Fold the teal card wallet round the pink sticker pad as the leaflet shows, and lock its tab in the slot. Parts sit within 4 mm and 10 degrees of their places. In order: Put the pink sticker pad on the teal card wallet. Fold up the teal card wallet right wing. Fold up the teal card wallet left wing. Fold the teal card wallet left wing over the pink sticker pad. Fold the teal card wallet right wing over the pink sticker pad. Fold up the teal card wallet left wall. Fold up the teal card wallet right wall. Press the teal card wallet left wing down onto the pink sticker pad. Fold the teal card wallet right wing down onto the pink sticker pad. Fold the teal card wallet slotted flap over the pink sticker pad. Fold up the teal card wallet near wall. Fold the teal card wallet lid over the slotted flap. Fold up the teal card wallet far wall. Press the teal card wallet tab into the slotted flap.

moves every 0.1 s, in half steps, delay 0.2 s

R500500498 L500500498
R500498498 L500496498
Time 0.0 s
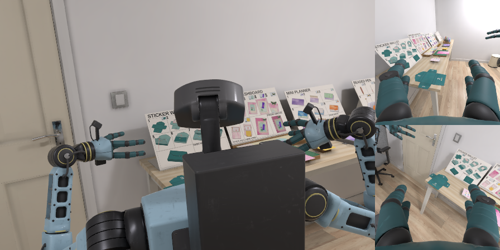C513 R570566476428532561552468579112t519434631i519566631m481566631r481434631e626623445 L450565497576507564564505423112t519566631i519434631m481434631r481566631e407630429

R500492498e500492500 L500490498e500492500
R500482498e500482500 L500482498e500482500
R499470496e500472500 L500472498e502472500
R499462496e500462500 L500462498e502464500
R500452498e500454500 L499452496e500454500
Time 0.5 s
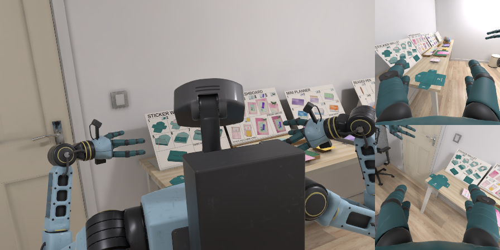C513 R570565476428532561552468579112t519434631i519566631m481566631r481434631e627622445 L450564497576507564564505423112t519566631i519434631m481434631r481566631e407629429

R500444498e502444502 L499442496e498446502
R500434498e507434503 L500434498e495438505
R500438498e504438501 L500438498e497440505
R500440498e502440502 L500442498e498444502
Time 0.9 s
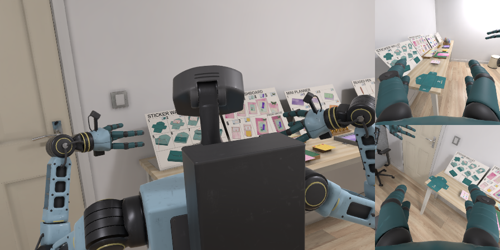C513 R570558476428532561552468579112t519434631i519566631m481566631r481434631e627614445 L450557497576507564564505423112t519566631i519434631m481434631r481566631e407622429

R500444498e500446500 L500446498e500448500
R501444496e500446500 L500446498e500446500
R501446496e500448500 L500444498e500446500
R500448498e498450498 L499446496e500448500
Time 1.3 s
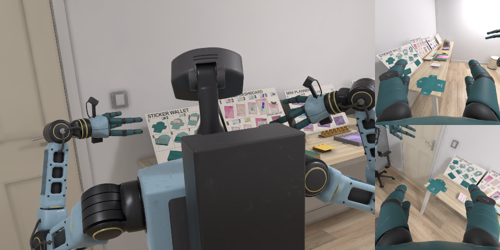C513 R570547476428532561552468579112t519434631i519566631m481566631r481434631e628603445 L450546497576507564564505423112t519566631i519434631m481434631r481566631e406612430

R500446498e500448500 L499446496e500448500
R500448498e500448500 L499448496e500450500
R500448498e500450500 L500448498e500450500
R500450498e498452500 L502450498e500450500
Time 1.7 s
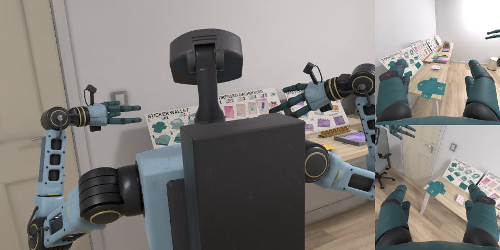C513 R570538476428532561552468579112t519434631i519566631m481566631r481434631e628595445 L450537497576507564564505423112t519566631i519434631m481434631r481566631e406603430

R500450498e498452498 L502450498e502450500
R499446496e500448500 L500446498e500448500
R499446496e500448500 L500446498e500448500
R499448496e500448500 L500448498e500448500
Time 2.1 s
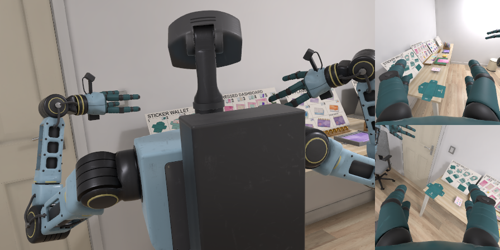C513 R570530476428532561552468579112t519434631i519566631m481566631r481434631e627586445 L450529497576507564564505423112t519566631i519434631m481434631r481566631e406594430

R500450498e500452498 L499450496e502450498
R500448498e500448500 L499448496e500448500
R500448498e500450500 L499448496e500450500
R499446496e500448500 L500446498e500448502
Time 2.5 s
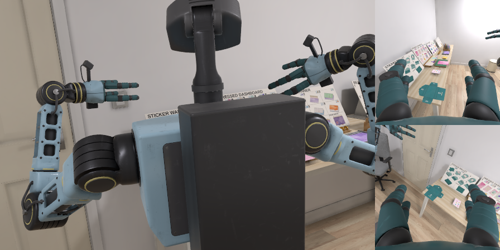C513 R570521476428532561552468579112t519434631i519566631m481566631r481434631e627577445 L450520497576507564564505423112t519566631i519434631m481434631r481566631e406585430

R499446496e500448500 L500446498e500448500
R500446498e500448500 L500446498e500446500
R500448498e498450500 L499448496e500448498
R500448498e498448500 L499448496e500448500
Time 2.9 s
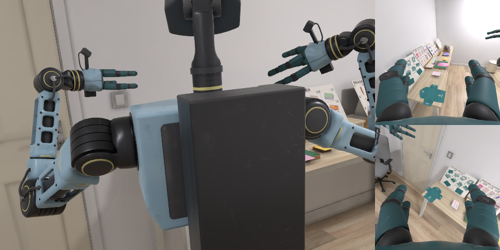C513 R570512476428532561552468579112t519434631i519566631m481566631r481434631e628568445 L450511497576507564564505423112t519566631i519434631m481434631r481566631e406576430

R501448496e500448500 L500448498e500448500
R501448496e500450500 L500448498e500450500
R499448496e500448500 L500448498e500448500
R500446498e500448500 L499446496e500448500
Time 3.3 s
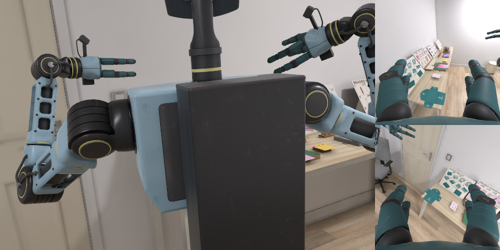C513 R570503476428532561552468579112t519434631i519566631m481566631r481434631e627560445 L450502497576507564564505423112t519566631i519434631m481434631r481566631e406568430

R500450498e498452498 L499450496e502450498
R500456498e493460497 L499456496e505456495
R499466496e493470495 L500466498e505466495
R499476496e495478497 L502478498e503476497
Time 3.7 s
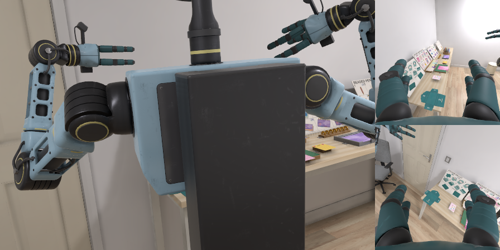C513 R570495476428532561552468579112t519434631i519566631m481566631r481434631e627551445 L450494497576507564564505423112t519566631i519434631m481434631r481566631e406559429

L502488498
hold
hold
hold
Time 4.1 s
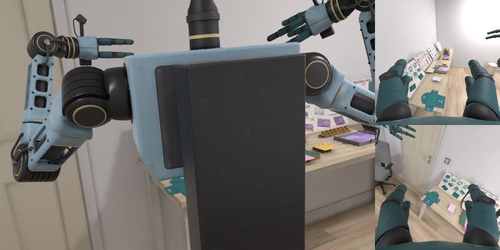C513 R570490476428532561552468579112t519434631i519566631m481566631r481434631e626547445 L450489497576507564564505423112t519566631i519434631m481434631r481566631e407554429

B504497499
B511491498
B519485496
B526479494
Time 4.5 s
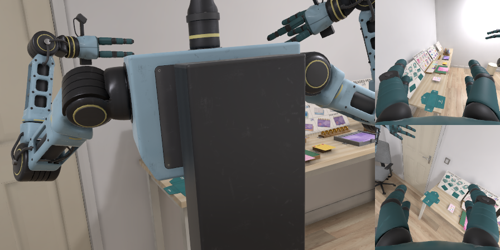C513 R570490476428532561553468579112t519434631i519566631m481566631r481434631e627547445 L451489497576507564564505423112t519566631i519434631m481434631r481566631e407554429

B533473492
B539468492
B544464491
B548461489
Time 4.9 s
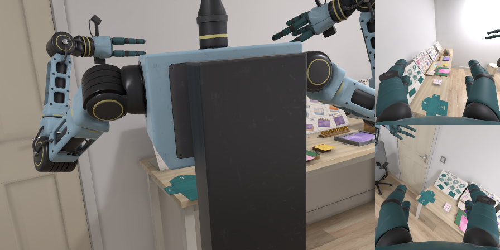C513 R578490490429532563554468578112t519434631i519566631m481566631r481434631e633547456 L459489513578507563562505422112t519566631i519434631m481434631r481566631e413554444

B551458488
B553456488
B553456488
L502498498 B553456488
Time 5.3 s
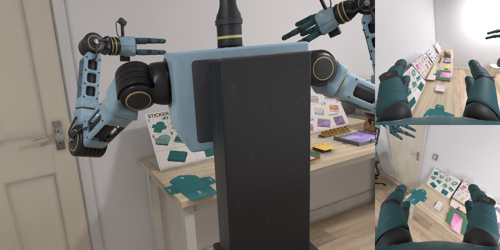C513 R592490513431532565557468576112t519434631i519566631m481566631r481434631e645546476 L474489540580507560560505420112t519566631i519434631m481434631r481566631e425554470

B552458489
B550460490
B545463490
B540467491
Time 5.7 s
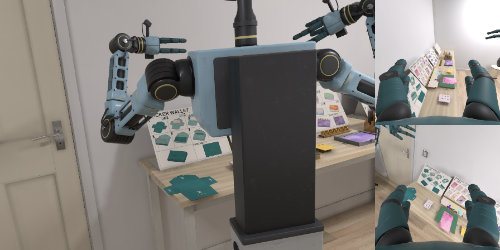C513 R609490537433532567559468574112t519434631i519566631m481566631r481434631e660546498 L491489568582507557557505418112t519566631i519434631m481434631r481566631e440554500

B535471492
B529477493
B521483495
B514489497
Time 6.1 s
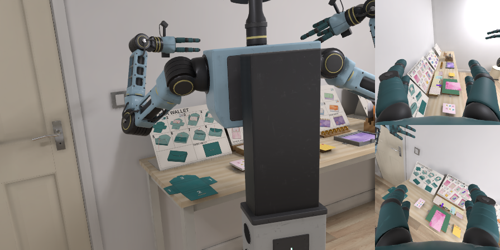C513 R621490554435532569561468573112t519434631i519566631m481566631r481434631e673546515 L505489588583507555555505417112t519566631i519434631m481434631r481566631e452554523

hold
hold
hold
hold
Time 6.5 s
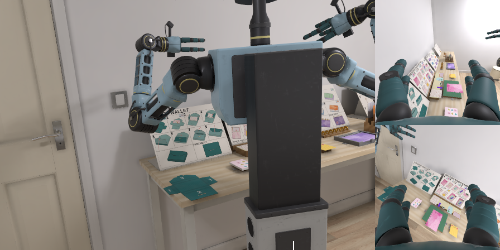C513 R625490559435532569562468572112t519434631i519566631m481566631r481434631e677546521 L509489594583507555554505416112t519566631i519434631m481434631r481566631e457554531

hold
hold
hold
hold
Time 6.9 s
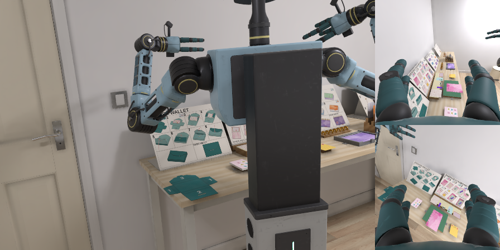C513 R624490559436532569562468572112t519434631i519566631m481566631r481434631e677546521 L508489593583507555554505416112t519566631i519434631m481434631r481566631e457554531

hold
hold
hold
hold
